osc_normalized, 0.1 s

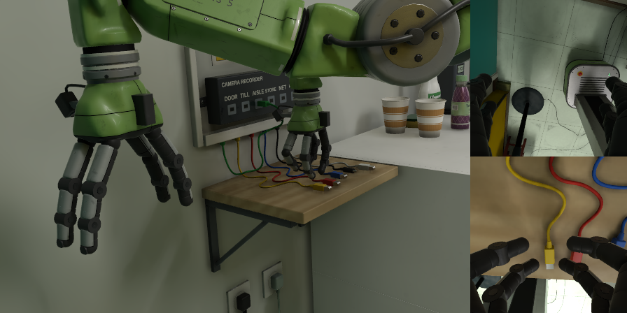R 467 -213 44, -1 1 -100, -8 -100 -1, 38, tips 18 -27 131, 18 27 131, -18 20 146, -18 -20 146. L 381 405 167, 0 0 -100, 0 -100 0, 126, tips 18 74 147, 18 -74 147, -18 -74 147, -18 74 147. Base. Camera -24 765 353, 56 -79 -24, -82 -56 -7

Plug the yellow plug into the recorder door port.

[0.002, 0.001, -0.040, 0.000, 0.000, 0.000, 0.40, 0.000, 0.000, 0.000, 0.000, 0.000, 0.000, 0.000, 0.000, 0.000, 0.000, 0.000, 0.000, 0.000, 0.000, 0.000, 0.000, 0.000, 0.000, -1.00, 0.000, 0.000, 0.000, 0.000, 0.000, 0.000, 0.000, 0.000, 0.000, 0.000, 0.000, 0.000, 0.000, 0.000, 0.000]
